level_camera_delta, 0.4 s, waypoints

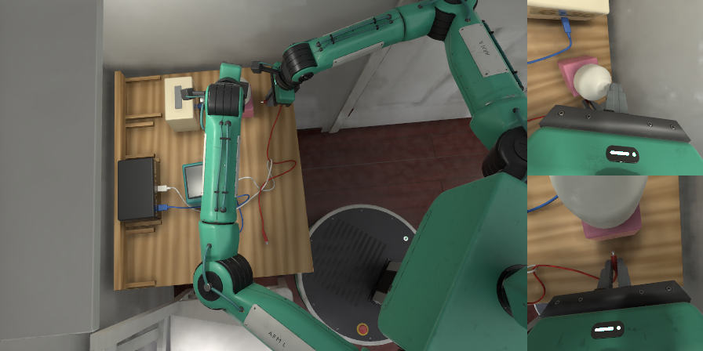R 16 936 441, -34 94 -3, -9 0 100, 10. L -86 807 442, -1 75 67, 16 -65 74, 0. Base. Camera 977, 0 98 22, 100 0 0

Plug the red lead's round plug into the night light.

R499500498500500500490 L499500498 B500500500
